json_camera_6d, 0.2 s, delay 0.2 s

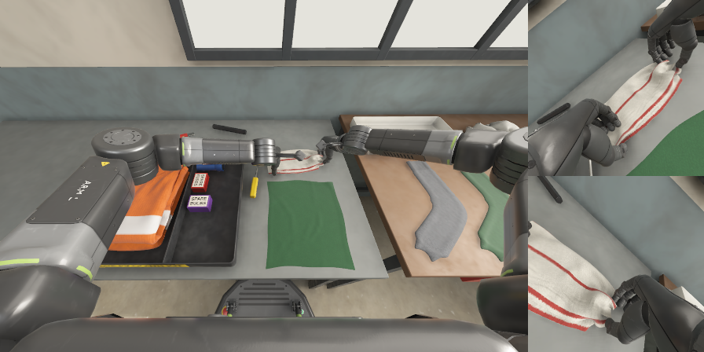R 247 -77 735, -1 57 82, -13 -82 56, 29, tips 15 26 123, 21 70 125, 4 69 125, -12 65 122, -28 67 109. L 45 -30 699, 9 60 79, -14 80 -59, 30, tips 15 -24 125, 21 -69 125, 4 -69 125, -12 -69 122, -27 -71 109. Base. Head 0 50. Camera 558, 0 -60 -80
{"right": {"position": [0.247, -0.077, 0.735], "rotation": [-0.991, 0.106, -0.082, -0.134, -0.816, 0.563], "gripper": 0.029, "thumb": [0.015, 0.026, 0.123], "index": [0.021, 0.070, 0.125], "middle": [0.004, 0.069, 0.125], "ring": [-0.012, 0.065, 0.122], "little": [-0.028, 0.067, 0.109]}, "left": {"position": [0.045, -0.030, 0.699], "rotation": [0.986, 0.061, -0.156, -0.142, 0.797, -0.587], "gripper": 0.030, "thumb": [0.015, -0.024, 0.125], "index": [0.021, -0.069, 0.125], "middle": [0.004, -0.069, 0.125], "ring": [-0.012, -0.069, 0.122], "little": [-0.027, -0.071, 0.109]}, "base": [0.000, 0.000, 0.000], "head": [0.002, 0.874]}

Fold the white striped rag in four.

{"right": {"position": [0.248, -0.073, 0.735], "rotation": [-0.991, 0.106, -0.081, -0.134, -0.815, 0.564], "gripper": 0.028, "thumb": [0.015, 0.023, 0.124], "index": [0.021, 0.068, 0.125], "middle": [0.004, 0.066, 0.125], "ring": [-0.012, 0.062, 0.122], "little": [-0.028, 0.064, 0.109]}, "left": {"position": [0.045, -0.028, 0.701], "rotation": [0.986, 0.059, -0.156, -0.140, 0.795, -0.590], "gripper": 0.032, "thumb": [0.015, -0.024, 0.125], "index": [0.021, -0.070, 0.126], "middle": [0.004, -0.071, 0.127], "ring": [-0.012, -0.070, 0.122], "little": [-0.027, -0.072, 0.109]}, "base": [0.000, 0.000, 0.000], "head": [0.003, 0.874]}
